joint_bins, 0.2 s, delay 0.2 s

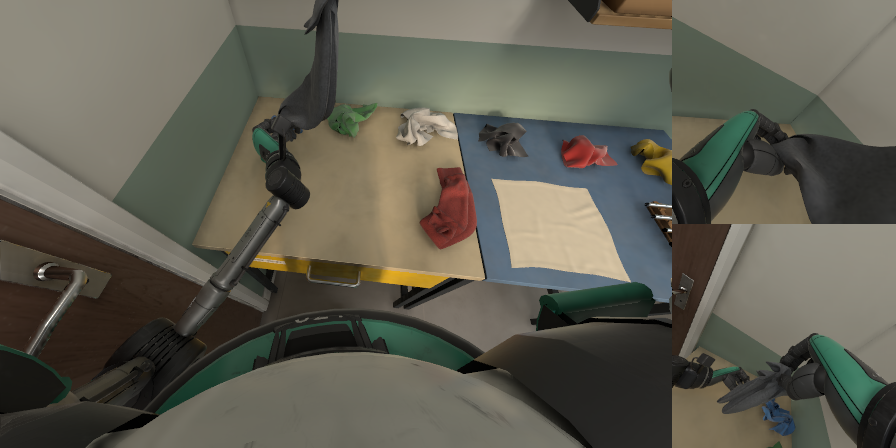R joints 94 46 -63 94 114 -64 -25, 510 -54 1218, 11 33 -94, 28 89 35, 0, tips 15 45 122, 21 60 126, 4 59 125, -13 52 122, -28 54 109. L joints 16 10 -39 105 -49 -61 143, 573 46 959, 86 -44 -26, -45 -89 0, 0, tips 15 -42 123, 21 -58 125, 3 -57 125, -13 -51 122, -28 -54 109. Torso joints 286. Base. Head -8 57. Camera 103 -9 1321, 46 -7 -88, -13 -99 1

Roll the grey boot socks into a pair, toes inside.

126 139 125 134 130 119 119 0 128 128 128 128 128 128 128 128 128 128 128 128 128 128 128 128 128 128 128 128 128 129 0 128 128 128 128 128 128 128 128 128 128 128 128 128 128 128 129 128 128 128 128 128
